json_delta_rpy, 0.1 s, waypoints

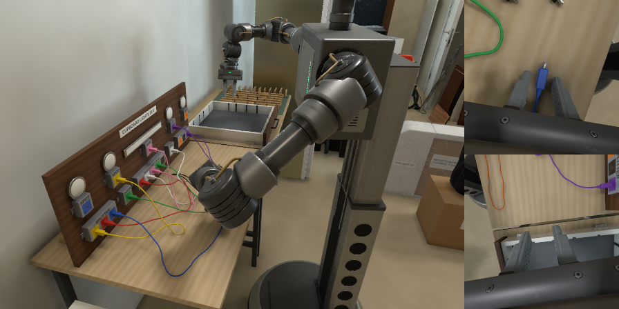R 403 -469 1101, 4 27 -96, 99 -12 0, 32. L 382 108 836, -5 -40 -92, -99 11 1, 32. Base. Camera 297 962 1572, 6 -87 -49, -100 -6 0

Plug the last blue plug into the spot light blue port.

{"right": {"position": {"x": -0.9, "y": -0.1, "z": 0.2}, "rotation": {"roll": 0.2, "pitch": 0.2, "yaw": -0.9}}, "left": {"position": {"x": 0.0, "y": -0.1, "z": 0.5}, "rotation": {"roll": -0.1, "pitch": 0.0, "yaw": 0.0}, "grip": 0.00}, "base": {"forward": 0.4, "left": 0.0, "turn_left": -0.1}}
